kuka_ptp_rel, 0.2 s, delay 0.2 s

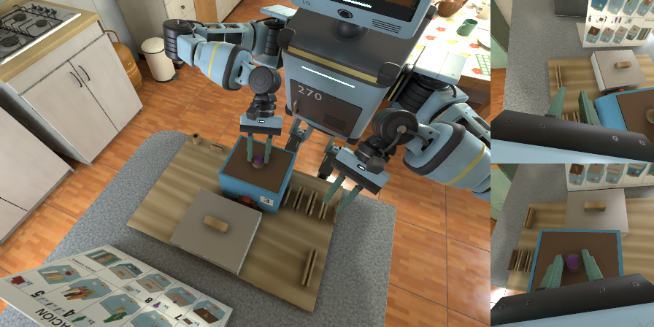R joints 124 33 -92 128 -112 74 73, 448 -41 177, 55 29 -78, 46 -89 0, 36. L joints 109 53 -70 133 65 -91 -111, 473 193 212, 66 -9 -74, -13 -99 0, 26. Torso joints 465. Base. Camera 780 165 743, -43 -33 -84, -58 81 -2

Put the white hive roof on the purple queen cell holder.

R: PTP_REL {A1 0.80, A2 -0.16, A3 0.87, A4 -0.57, A5 1.47, A6 0.57, A7 -0.45}
R: GRIP(37.5)
